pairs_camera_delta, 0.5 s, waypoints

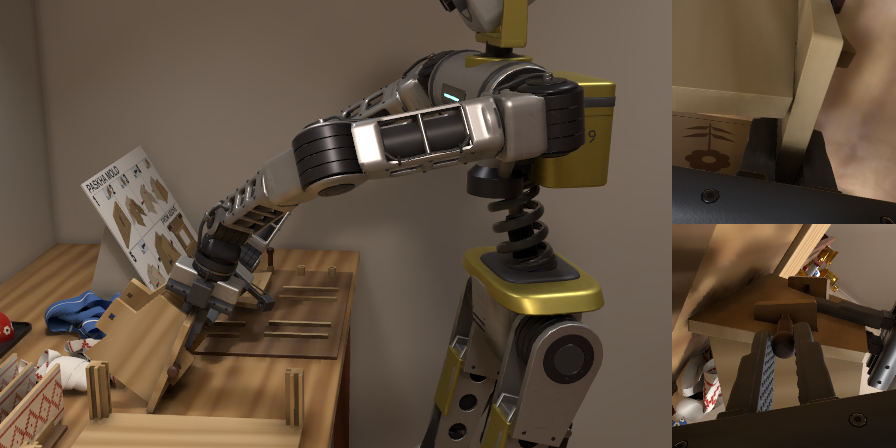R -228 170 1485, -21 49 -84, 69 -53 -48, 16. L -245 182 1375, -39 88 27, 92 40 4, 11. Base. Camera 1388, 0 -96 -27

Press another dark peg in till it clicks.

R: position x=-2 y=+3 z=-6 rotation rx=+0.0 ry=+0.1 rz=+0.0 grip=-16 | L: position x=+1 y=+2 z=+0 rotation rx=-0.5 ry=+0.1 rz=-0.2 grip=-11 | base forward=+0 left=+0 turn_left=+0.0
